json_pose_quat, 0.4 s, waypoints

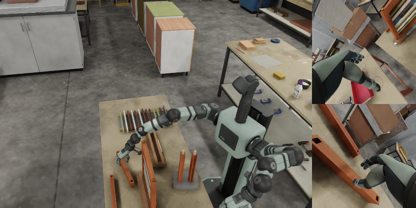R 696 -351 86, 1 1 -100, 99 -13 0, 42, tips 12 12 104, 20 67 105, 5 67 105, -9 34 56. L 540 382 441, -1 0 -100, -95 33 1, 81, tips 13 10 103, 18 -89 104, 3 -89 105, -11 -90 102. Base. Camera 1109 677 1422, -43 -67 -61, -85 53 2
{"right": {"position": [0.696, -0.351, 0.086], "rotation": [0.001, -0.752, -0.659, -0.004], "gripper": 0.042, "thumb": [0.012, 0.012, 0.104], "index": [0.020, 0.067, 0.105], "middle": [0.005, 0.067, 0.105], "ring": [-0.009, 0.034, 0.056]}, "left": {"position": [0.540, 0.382, 0.441], "rotation": [0.001, 0.580, -0.815, -0.003], "gripper": 0.081, "thumb": [0.013, 0.010, 0.103], "index": [0.018, -0.089, 0.104], "middle": [0.003, -0.089, 0.105], "ring": [-0.011, -0.090, 0.102]}, "base": [0.000, 0.000, 0.000]}

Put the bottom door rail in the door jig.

{"right": {"position": [0.693, -0.348, 0.046], "rotation": [-0.001, -0.749, -0.663, 0.001], "middle": [0.005, 0.066, 0.105], "ring": [-0.009, 0.034, 0.055]}, "left": {"position": [0.539, 0.382, 0.442]}}
